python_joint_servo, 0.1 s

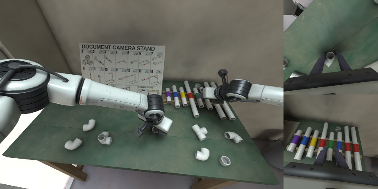R joints 85 77 -105 109 -137 50 69, 542 -445 77, 62 -17 -77, -26 -96 0, 36. L joints 93 -7 -115 87 -99 57 -125, 416 -130 21, 19 -16 -97, 68 73 2, 48. Torso joints 384. Base. Head -10 44. Camera 151 -14 537, 71 -12 -69, -17 -98 0
right.servo_j([1.483, 1.352, -1.841, 1.907, -2.396, 0.867, 1.200])
right.gripper.move(0.036)
left.servo_j([1.628, -0.128, -2.007, 1.511, -1.722, 0.990, -2.174])
left.gripper.move(0.048)
torso.move(0.384)
base.move(0.000, 0.000, 0.000)
head.move(-0.174, 0.767)

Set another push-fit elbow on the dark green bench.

right.servo_j([1.479, 1.350, -1.843, 1.906, -2.401, 0.864, 1.204])
left.servo_j([1.644, -0.130, -2.012, 1.518, -1.708, 0.984, -2.168])
torso.move(0.386)
